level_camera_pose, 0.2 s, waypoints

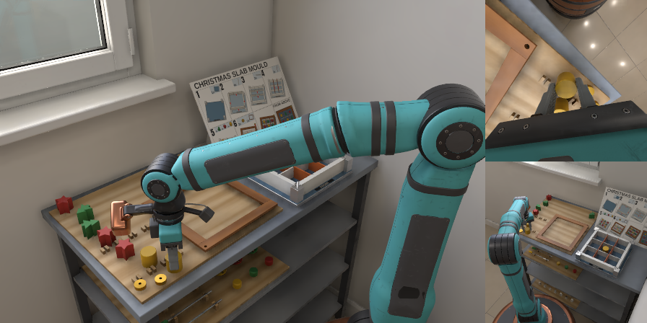R -158 711 757, 0 100 0, 17 0 -99, 37. Camera 753, 0 51 86, 100 -1 0
R461678439500600500517500401037

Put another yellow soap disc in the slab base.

R461677439500600500517500401030
